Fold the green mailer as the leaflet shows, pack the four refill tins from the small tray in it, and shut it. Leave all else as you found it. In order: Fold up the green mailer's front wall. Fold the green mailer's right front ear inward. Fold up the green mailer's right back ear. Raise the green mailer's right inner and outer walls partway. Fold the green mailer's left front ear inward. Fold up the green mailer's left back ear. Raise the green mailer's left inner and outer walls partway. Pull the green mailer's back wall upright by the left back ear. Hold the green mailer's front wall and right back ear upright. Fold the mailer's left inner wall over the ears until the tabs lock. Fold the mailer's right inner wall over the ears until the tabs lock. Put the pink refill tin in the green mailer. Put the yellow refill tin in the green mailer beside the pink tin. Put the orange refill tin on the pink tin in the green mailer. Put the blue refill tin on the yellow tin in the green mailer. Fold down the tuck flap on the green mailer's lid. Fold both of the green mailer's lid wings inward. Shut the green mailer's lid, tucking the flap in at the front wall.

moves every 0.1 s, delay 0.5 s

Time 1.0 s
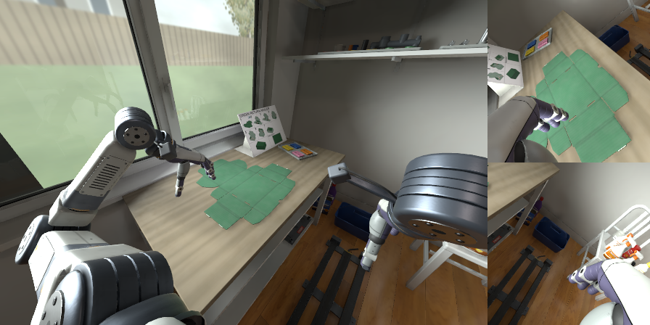C529 R565575306500600500570500572096t515488623i521606624m504606625r487607622l472604602e613538238 L462574353500600500430500428096t515512623i521394624m504394625r487393622l472396602e391583313 E544530

hold
R500498500 L500498500
R500493500e500493500 L500493500e500493500
R500486500e500486500 L500486500e500486499
R500480500e500480500 L500480500e500480499
R500476500e500477500 L500476500e500477501
R500473500e499475500 L500473500e501475504
R500474500e499476500 L500475500e501476503
R500478500e500478500 L500478500e500478501
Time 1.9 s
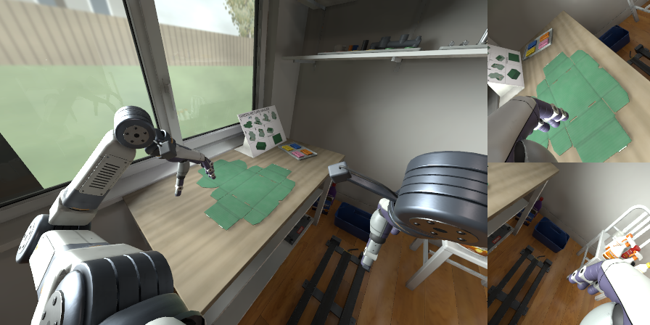C529 R565575306500600500570500572096t515488623i521606624m504606625r487607622l472604602e613539237 L462574353500600500430500428096t515512623i521394624m504394625r487393622l472396602e391584313 E544530

R500479500e500479500 L500479500e500479500
R500479500e500479500 L500479500e500479500
R500479500e500479500 L500479500e500479500
R500480500e500480500 L500480500e500479499
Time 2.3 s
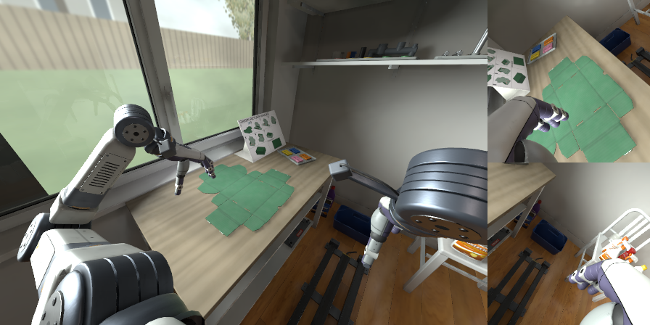C529 R565573306500600500570500572096t515488623i521606624m504606625r487607622l472604602e613538238 L462572353500600500430500428096t515512623i521394624m504394625r487393622l472396602e391583314 E544530

R500480500e500479500 L500480500e500479499
R500479500e500479500 L500479500e500479500
R500480500e500480500 L500480500e500480500
R500481500e500481500 L500481500e500481499
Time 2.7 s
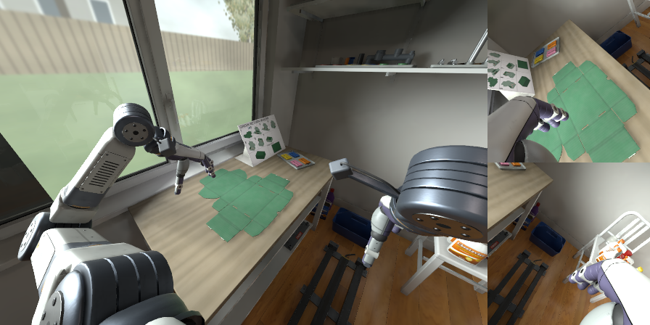C529 R565573306500600500570500572096t515488623i521606624m504606625r487607622l472604602e613538237 L462572353500600500430500428096t515512623i521394624m504394625r487393622l472396602e391583314 E544530

R500485500e501482500 L500484500e499482496
R500491500e501488500 L500491500e499488496
hold
L500500500
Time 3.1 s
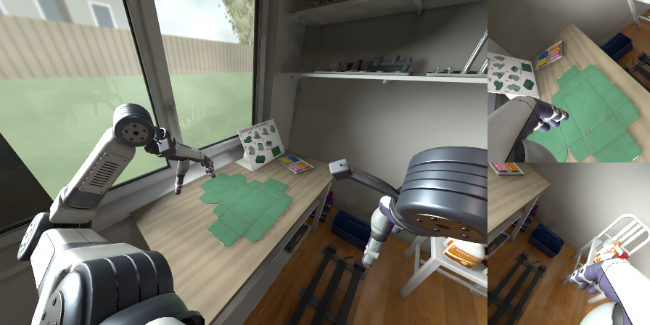C529 R565573306500600500570500572096t515488623i521606624m504606625r487607622l472604602e613538237 L462572353500600500430500428096t515512623i521394624m504394625r487393622l472396602e391583314 E544530

hold
hold
hold
B501500501
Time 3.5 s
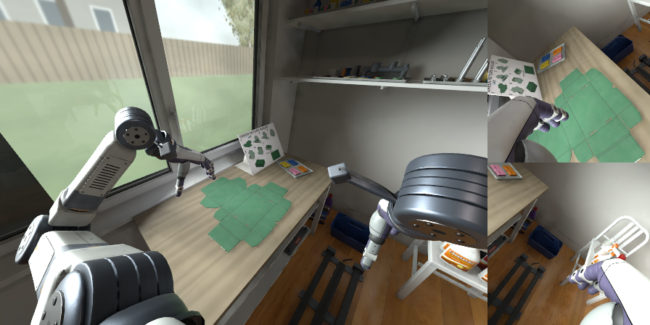C529 R565575306500600500570500572096t515488623i521606624m504606625r487607622l472604602e613538238 L463574353500600500430500429096t515512623i521394624m504394625r487393622l472396602e391583313 E544530

B504500506
B508500513
B513500520
B518500527
B523499534
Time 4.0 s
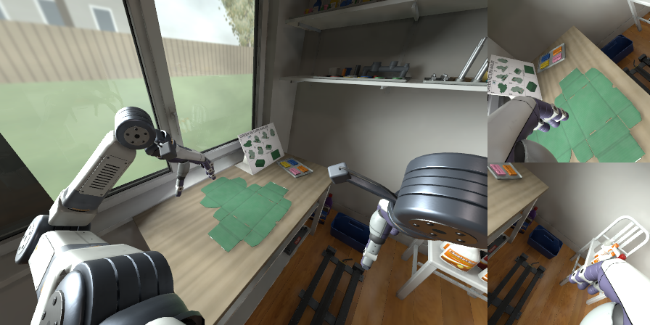C529 R565575306500600500570500572096t515488623i521606624m504606625r487607622l472604602e613538238 L462574353500600500430500428096t515512623i521394624m504394625r487393622l472396602e391583313 E544530

B527498541
B532498547
B537496552
B543494558
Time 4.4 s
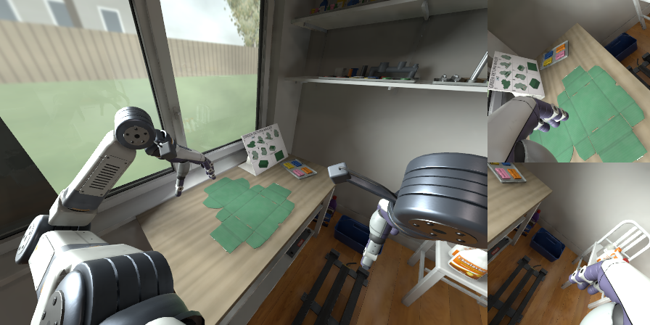C529 R565575306500600500570500572096t515488623i521606624m504606625r487607622l472604602e613538238 L463574353500600500430500428096t515512623i521394624m504394625r487393622l472396602e391583313 E544530

B547492563
B550488567
B555484573
B558480576
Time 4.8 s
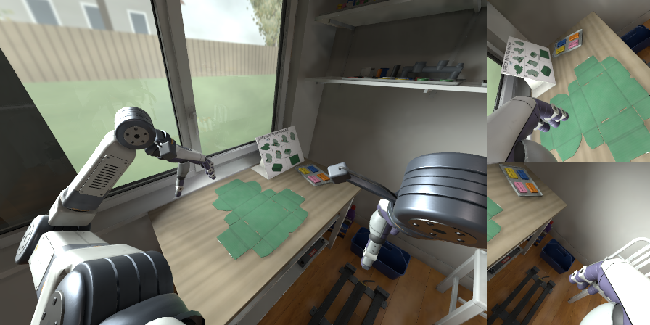C529 R565575306500600500570500572096t515488623i521606624m504606625r487607622l472604602e613538238 L462574353500600500430500428096t515512623i521394624m504394625r487393622l472396602e391583313 E544530

B560475579
B561471581
B562466584
B560461584
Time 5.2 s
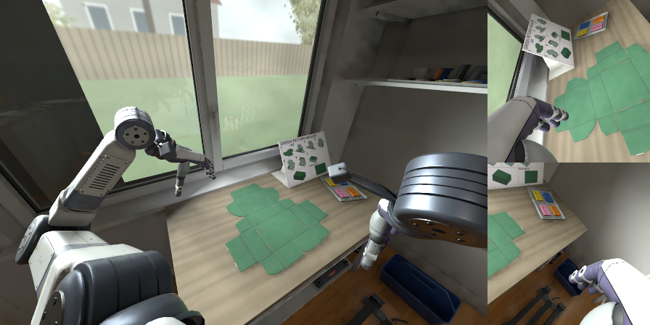C529 R565575306500600500570500572096t515488623i521606624m504606625r487607622l472604602e613538238 L463574353500600500430500428096t515512623i521394624m504394625r487393622l472396602e391583313 E544530

B559457586
B556454585
B552450584
B548447584
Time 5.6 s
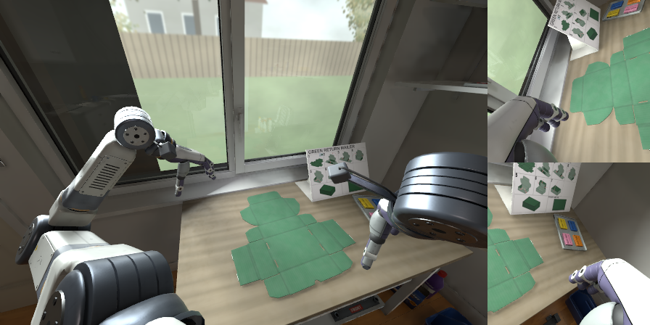C529 R565575306500600500570500572096t515488623i521606624m504606625r487607622l472604602e613538238 L463574353500600500430500428096t515512623i521394624m504394625r487393622l472396602e391583313 E544530

B544447583
B539447580
B532448576
B527450572
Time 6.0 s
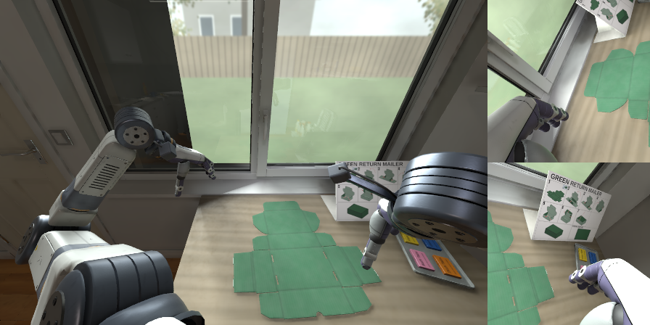C529 R565575306500600500570500572096t515488623i521606624m504606625r487607622l472604602e613538238 L462574353500600500430500428096t515512623i521394624m504394625r487393622l472396602e390583313 E544530

B523452569
B519455565
B515459560
B510463554
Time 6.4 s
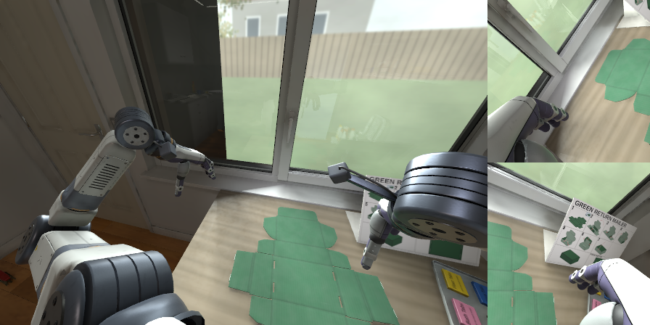C529 R565575306500600500570500572096t515488623i521606624m504606625r487607622l472604602e613538238 L462574353500600500430500428096t515512623i521394624m504394625r487393622l472396602e390583313 E544530

B508468548
B506473542
B503477535
B503482528
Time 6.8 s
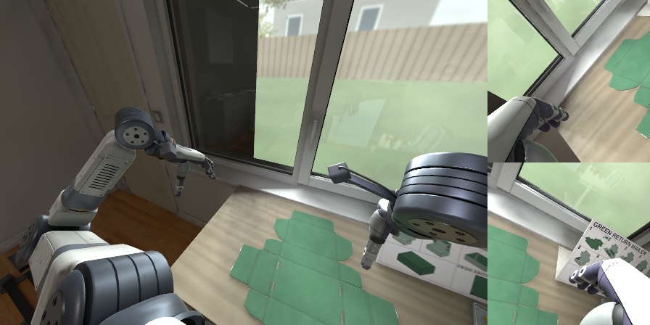C529 R565575306500600500570500572096t515488623i521606624m504606625r487607622l472604602e613538238 L462574353500600500430500428096t515512623i521394624m504394625r487393622l472396602e391583313 E544530

B502486522
B501491515
B501495507
hold
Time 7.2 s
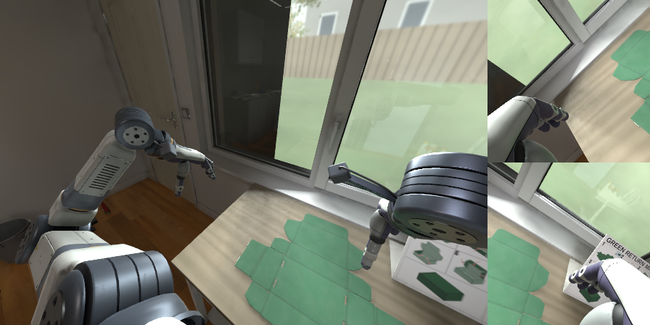C529 R565575306500600500570500572096t515488623i521606624m504606625r487607622l472604602e613538238 L462574353500600500430500428096t515512623i521394624m504394625r487393622l472396602e391583313 E544530

hold
hold
hold
hold
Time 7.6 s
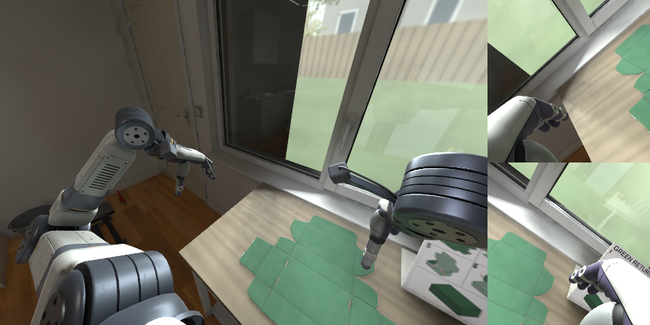C529 R565575306500600500570500572096t515488623i521606624m504606625r487607622l472604602e613538238 L462574353500600500430500428096t515512623i521394624m504394625r487393622l472396602e391583313 E544530

E490508
E465528
E432553
E404574
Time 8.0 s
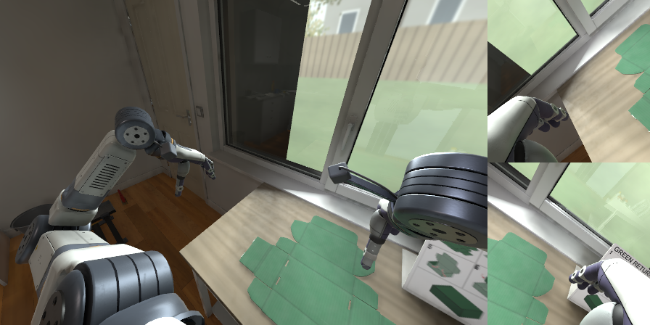C529 R565575306500600500570500572096t515488623i521606624m504606625r487607622l472604602e613538238 L463574353500600500430500428096t515512623i521394624m504394625r487393622l472396602e391583313 E544530

E392584
E400577
E428556
hold
hold
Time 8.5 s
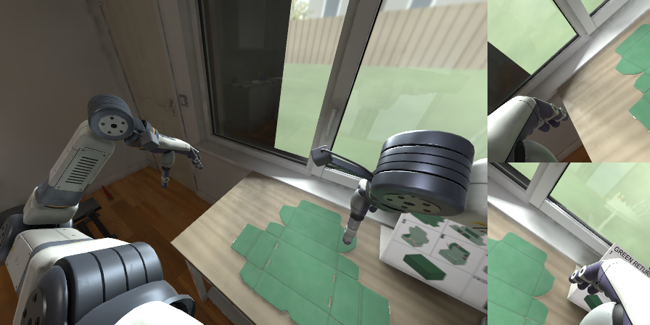C535 R555573314500600500561500579096t515488623i521606624m504606625r487607622l472604602e612536252 L448572348500600500439500421096t515512623i521394624m504394625r487393622l472396602e382581300 E537536

hold
hold
hold
hold
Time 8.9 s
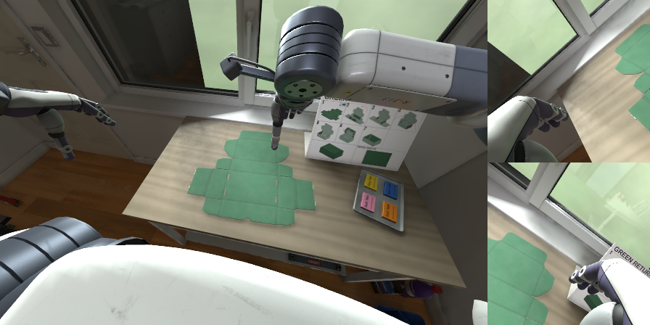C552 R520568333500600500526500597096t515488623i521606624m504606625r487607622l472604602e595531298 L407567324500600500474500403096t515512623i521394624m504394625r487393622l472396602e364576254 E515553

hold
Rm500498500
Ri498500500m500481499r500489501l500498501
Ri496500500m500456485r500458494l502476507
Ri495500500m502446462r502437467l506446496
Rm502461457r503452448l507440467
Ri498500500m502485471l504464455
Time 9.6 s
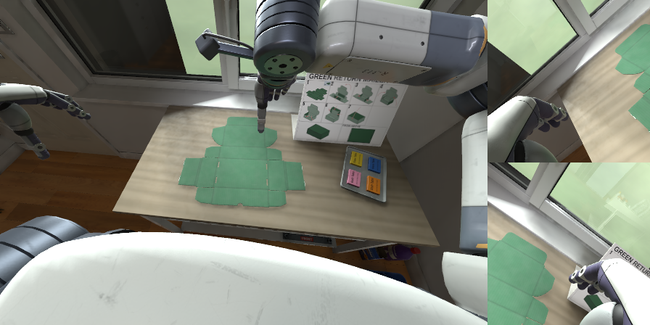C556 R510567336500600500517500599096t515488623i521606624m504606625r487607622l472604602e589530308 L399566316500600500483500401096t515512623i521394624m504394625r487393622l472396602e363575243 E510557

Rm501496488l501491467
Rm500499494l500501488
Rm500500496r500500495l501501495
Rl501501496
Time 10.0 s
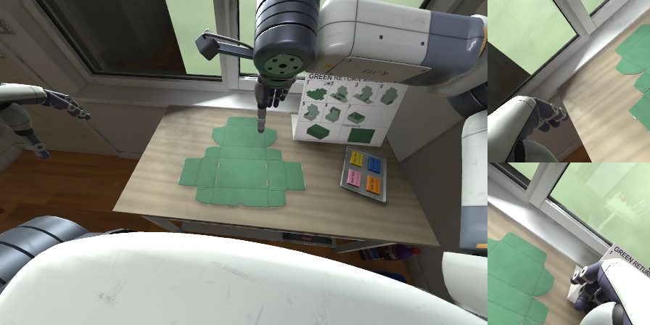C556 R510567336500600500517500599079t515488623i517606624m504559607r488560612l475574609e589530308 L399566316500600500483500401096t515512623i521394624m504394625r487393622l472396602e363575243 E510557

Rr500500498l501500498 L500502501
Rr500500499l500500499 L500504502500501499500
L500507504499502499500e502506503
L499509506499503498500e503508504
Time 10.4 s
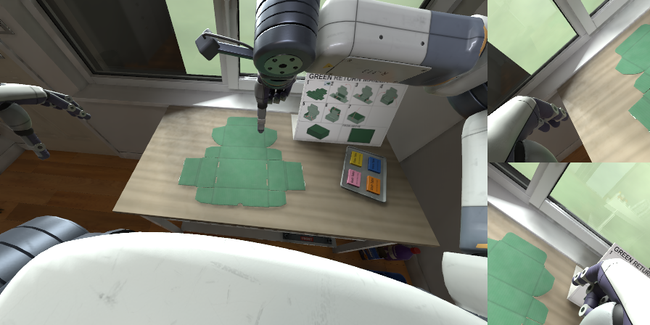C556 R510567336500600500517500599072t515488623i515605624m506543577r490540570l478538563e589530308 L399566316500600500483500401096t515512623i521394624m504394625r487393622l472396602e363575243 E510557

L500512508499504498500e503510503
L501515509499505498500e503511501
L502518511499506497500e505513504
L503521512499506497500e506516505
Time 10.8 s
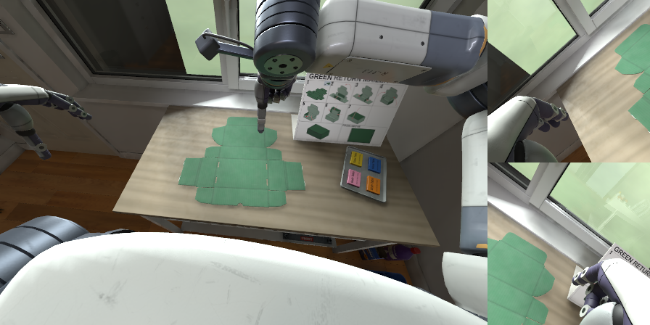C556 R510567336500600500516500599072t515488623i515606624m506544575r490540567l479539560e589530308 L399567317500600500483500401096t515512623i521394624m504394625r487393622l472396602e363575242 E510557

L505524514499507497500e507517507
L507527516499508496500e508518508
L511529517499510496500e509520510
L514531518499511496500e511521512
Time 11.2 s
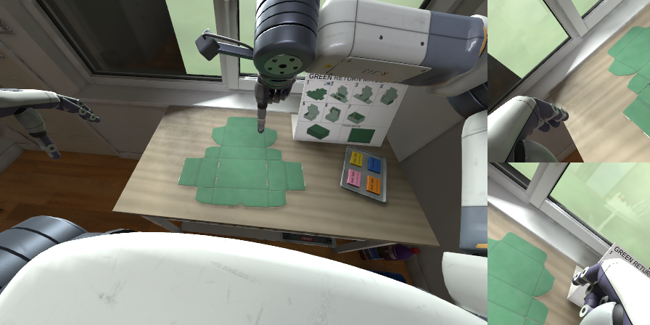C556 R510567336500600500517500599072t515488623i515606624m506544575r490540566l479539560e589530308 L400572320503600498477499403096t515512623i521394624m504394625r487393622l472396602e364579244 E510557

L518533518500512497500e512521513
L523535519500513497500e513521515
L527536520500514497500e514521517
L531534520501515497500e515520519
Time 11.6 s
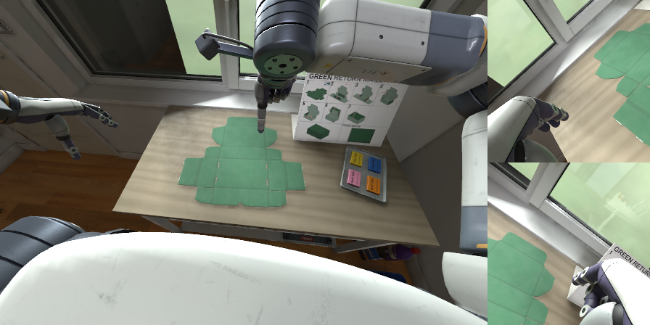C556 R510567336500600500517500599072t515488623i515606624m506544575r490540566l479539560e589530308 L402582325508600495467498406096t515512623i521394624m504394625r487393622l472396602e367586247 E510557

L536534519502515497500e516520520
L540534519503516498500e518519521
L544533517503517499500e518517523
L546531515504518500500e519515523
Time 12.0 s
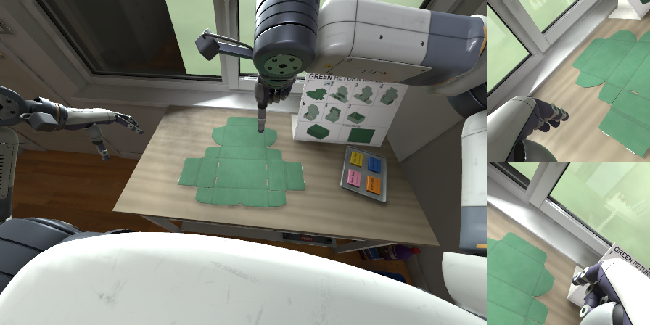C556 R510567336500600500517500599072t515488623i515606624m506544575r490540566l479539560e589530308 L409596333512599492451499413096t515512623i521394624m504394625r487393622l472396602e372594253 E510557

L548530513504519500500e519513524
L548527511505518500500e518510524
L549525509505518501500e518509524
L548522506506518501500e518507523
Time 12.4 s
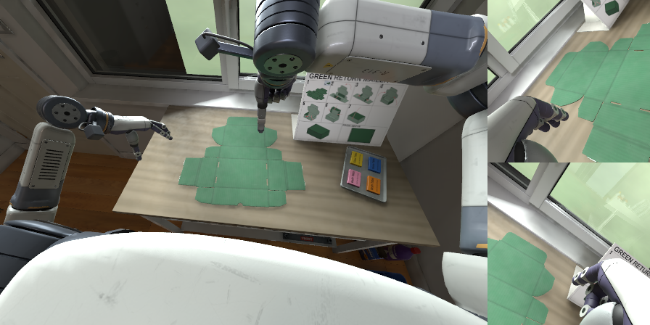C556 R510567336500600500517500599072t515488623i515606624m506544575r490540566l479539560e589530308 L424611341513599491432502427096t515512623i521394624m504394625r487393622l472396602e378602262 E510557

L545520504506518502500e517505522
L543519502506517502500e517504521
L538517501506516502500e515502520
L535515500506515502500e513501518
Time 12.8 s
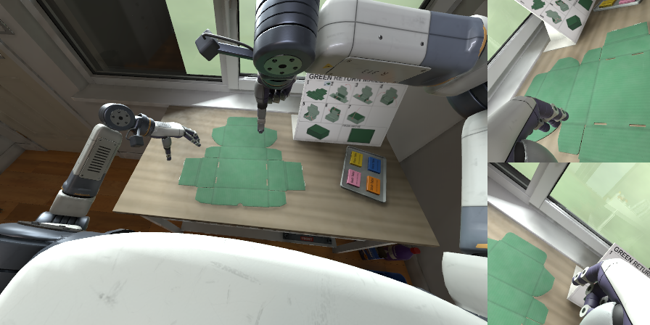C556 R510567336500600500517500599072t515488623i515606624m506544575r490540566l479539560e589530308 L444623347511599493415505448096t515512623i521394624m504394625r487393622l472396602e386608272 E510557

L531513499506513503500e512500517
L527511499505511503500e511499514
L522509498504510502500e510498512
L518507498504509501500e507498510
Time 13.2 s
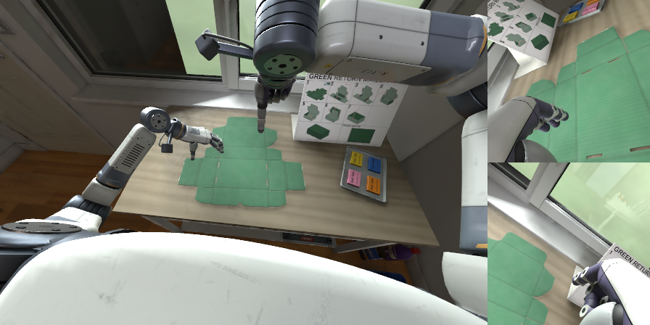C556 R510567336500600500517500599072t515488623i515606624m506544575r490540566l479539560e589530308 L461631350507600498405505470096t515512623i521394624m504394625r487393622l472396602e394610282 E510557

L513506499503507501500e505499508
L509504499502505501500e504499505
L505502499
L502501499501501500500
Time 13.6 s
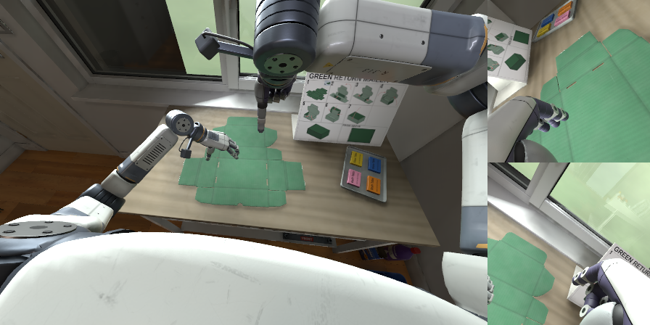C556 R510567336500600500517500599072t515488623i515606624m506544575r490540566l479539560e589530308 L477638350502600505400502492096t515512623i521394624m504394625r487393622l472396602e399610290 E510557

hold
L500500500500500500500
hold
hold
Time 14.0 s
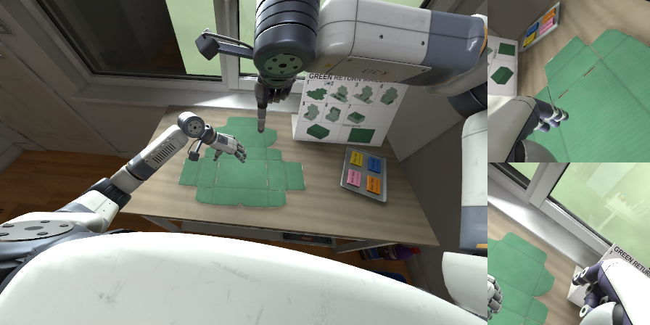C556 R510567336500600500517500599072t515488623i515606624m506544575r490540566l479539560e589530308 L483641350501600510400500503096t515512623i521394624m504394625r487393622l472396602e402609293 E510557

R500501500
R498504498498500502500
R496509496496500505500
R494513495493500507500
R492517492491500510500e508513499
R490520489489500513500
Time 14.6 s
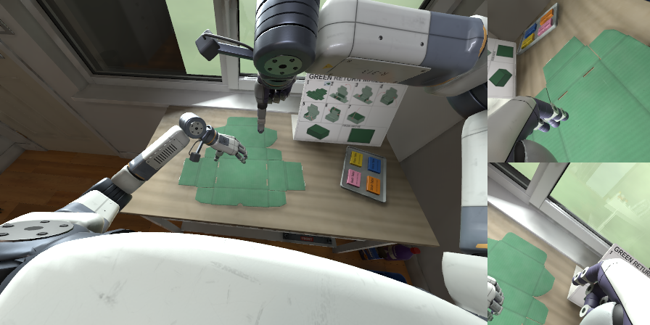C556 R510567336500600500516500599072t515488623i515606624m506544575r490540566l479539560e589530308 L483641349501599510400500504096t515512623i521394624m504394625r487393622l472396602e402609294 E510557

R488522486487501515500
R485523483484502518500e510529498
R482524480481503521500e513529495
R480523477479505523500e514532493
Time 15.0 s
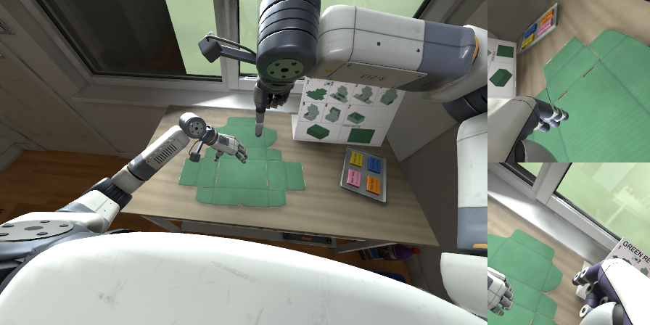C556 R508570334494600494516507598072t515488623i515606624m506544575r490540566l479539560e590534308 L483641349501599510400500504096t515512623i521394624m504394625r487393622l472396602e402609294 E510557

R478520474476507525500e514537491
R475513473474509527500e511539490
R471507473471511529500e510543488
R468500475468513531500e508545486
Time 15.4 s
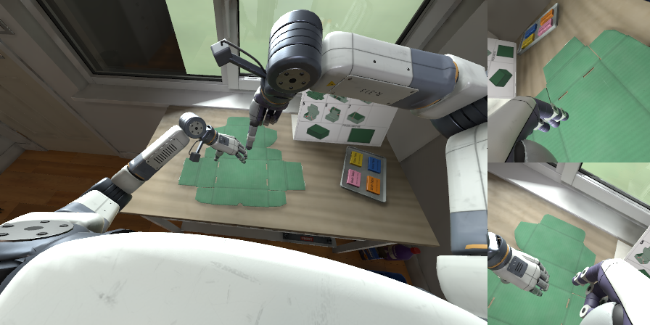C556 R502580328473593476514529595072t515488623i515606624m506544575r490540566l479539560e594543308 L483641349501599510400500504096t515512623i521394624m504394625r487393622l472396602e402609293 E510557

R466492479465516533500e503544485
R466484485463518533500e498544485
R467477492461519532500e494545485
R471472499458519532500e490546484
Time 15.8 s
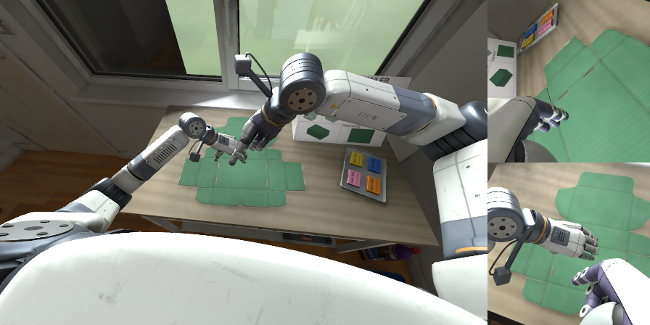C556 R491586316440565453506562578072t515488623i515606624m506544575r490540566l479539560e599558304 L483641350501599511400500504096t515512623i521394624m504394625r487393622l472396602e402609293 E510557

R477469506455518533500e487546482
R484471514453518533500e484545480
R491474521451517533500
R499480527449516533500
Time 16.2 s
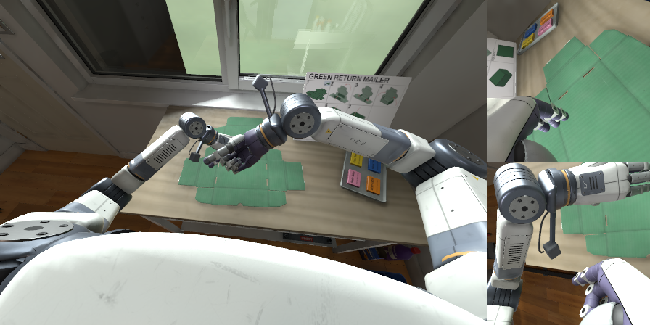C556 R476581307413505452483590540072t515488623i515606624m506544575r490540566l479539560e600576298 L483641349501599510400500504096t515512623i521394624m504394625r487393622l472396602e402609294 E510557

R507489532448515534500
R514500535448514534500
R519511535449514535500e475538465
R523522533449514536500e474535463
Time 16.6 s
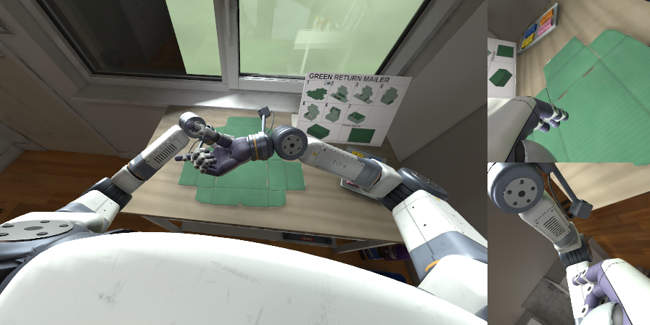C556 R466566311417444494445583490072t515488623i515606624m506544575r490540566l479539560e595594291 L483641349501599510400500504096t515512623i521394624m504394625r487393622l472396602e402609294 E510557

R526532529451514536500e475532462
R527543523453514535500e475528462
R527551516455515535500e475524462
R525556508458517534500e475520462
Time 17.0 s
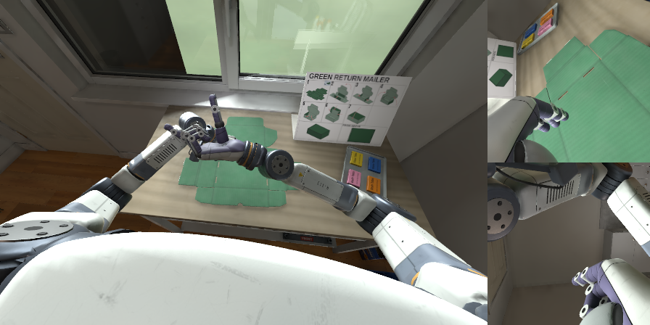C556 R470561327454433559412527462072t515488623i515606624m506544575r490540566l479539560e587610281 L483641349501599510400500504096t515512623i521394624m504394625r487393622l472396602e402609294 E510557

R524559500460518533500e475517463
R522560492462519531500e476514463
R519559485465519528500e477511465
R516557479467520526500e478509466
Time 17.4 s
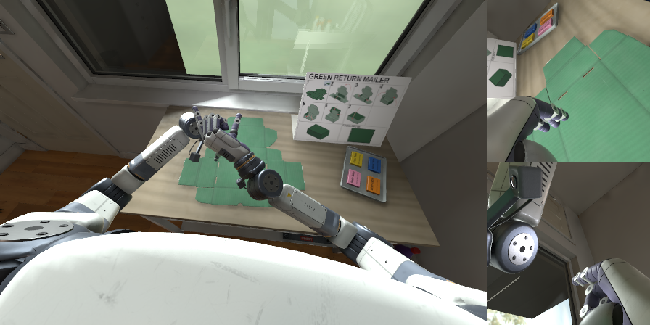C556 R482576341495481598410458487072t515488623i515606624m506544575r490540566l479539560e577624266 L483641349501599510400500504096t515512623i521394624m504394625r487393622l472396602e402609294 E510557

R513553474470520523500e480506469
R511547471473519520500e481504471
R509541470476518516500e483503474
R507536470479517514500e485502477
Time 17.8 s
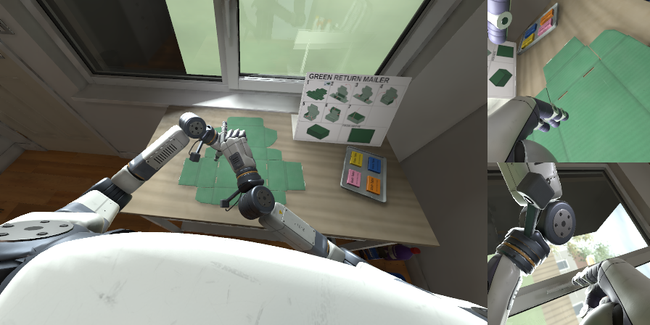C556 R493603341513541590442430540072t515488623i515606624m506544575r490540566l479539560e568631250 L483641349501599510400500504096t515512623i521394624m504394625r487393622l472396602e402609294 E510557

R505531471482515511500e487500480
R503525473484513509500e488499483
R502519477487511507500e490499486
R502515482490509505500e492499489
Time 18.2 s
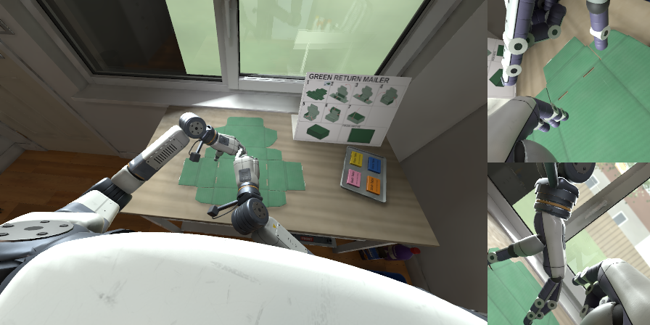C556 R500627330513580559482444581072t515488623i515606624m506544575r490540566l479539560e561634236 L483641349501599510400500504096t515512623i521394624m504394625r487393622l472396602e402609294 E510557

R501511487493506503500e494500493
R501506492495504502500e496500496
hold
R500500499
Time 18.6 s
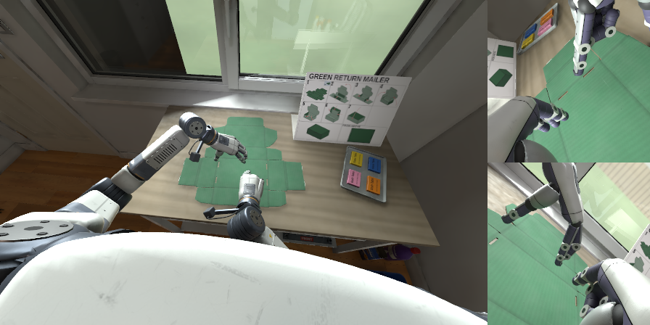C556 R502641317508594532510467594072t515488623i515606624m506544575r490540566l479539560e556634227 L483641349501599510400500504096t515512623i521394624m504394625r487393622l472396602e402609294 E510557

hold
hold
R500501501t500503501i500497501 L500506500t500497501i500503501m500504500r500504500l500502501
R500503501t500512502i500489502 L500513500t500496501i500505501m500505500r500505500l500503502
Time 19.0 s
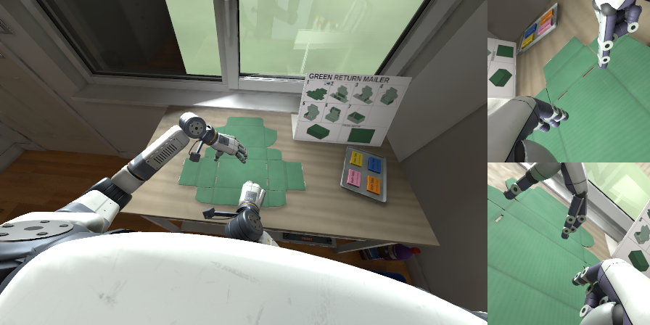C556 R502646310505598521521479595072t515488623i515606624m506544575r490540566l479539560e553634224 L483641349501599510400500504096t515512623i521394624m504394625r487393622l472396602e402609294 E510557

R500504500t500511501i500489501 L500519500t500495501m500505500r500505500
R501504500t500511499i500487496 L500522501t500496501i500503500m500501500r500504500l500502501
R501504500t500508496i500489491 L500522500t500492502i500504501m500502500l500503501
R500504500t500510490i501487483 L500521500t500499500i500501500m500501500
R500504500t501512484i501490487 L500517500t500494501i500503501m500502500
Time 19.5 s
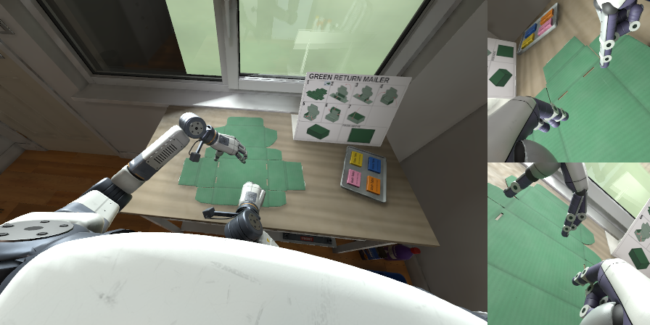C556 R502646310505598520521479596071t515488623i515605624m506544575r490540566l479539560e553634224 L483642350501599510400500504096t515511623i521395624m504395625r487394622l472396603e402609293 E510557

R500505501t501510486i500497492 L500512500t500488501i500506501m500504500
R500506501t500505492i500499498 L500508500t500486501i500507501
R500506501t499501499i500498499m500500499 Lt500493501i500504500m500501500r500505500l501503502
R500505501t500501499i500499500 L500508500499500501500t500496500i500503500m500499500
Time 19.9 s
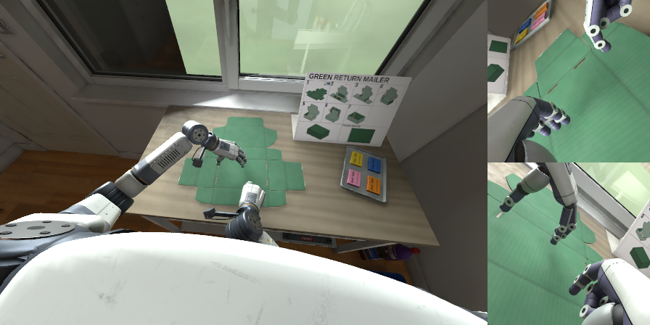C556 R502648310505598520521479596046t515504623i515586621m506544575r490540566l479539560e554634223 L483651350501599510400500504090t515505625i521401626m504399625r488400622l472400605e403612291 E510557

R500505502 Lt500495501
R500505502 Lt500497501i500502501m500498500
R500505501 Lt500498501i500501501
R500504501 Lt500499500m500498500
